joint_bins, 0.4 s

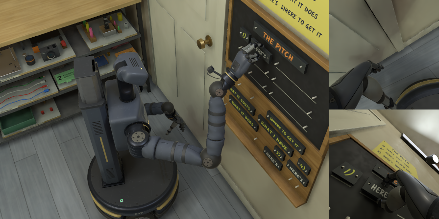R joints 91 30 -26 96 22 -43 35, 596 -191 1180, 96 29 1, -1 -1 100, 38, tips 15 20 124, 23 73 125, 6 73 125, -10 43 56, -22 42 51. L joints -17 16 -21 132 -5 -100 47, 293 169 332, -32 -13 -94, -86 -36 35, 96, tips 15 12 123, 21 -106 124, 4 -106 125, -13 -107 122, -28 -104 102. Torso joints 272. Base. Camera 72 -1356 2207, 7 67 -73, 98 -17 -6

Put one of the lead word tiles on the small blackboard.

129 125 127 122 126 131 127 62 129 129 128 128 128 128 128 128 128 128 128 128 128 128 128 128 128 128 128 128 128 128 255 128 128 128 128 128 128 128 128 128 128 128 128 128 128 128 128 128 128 128
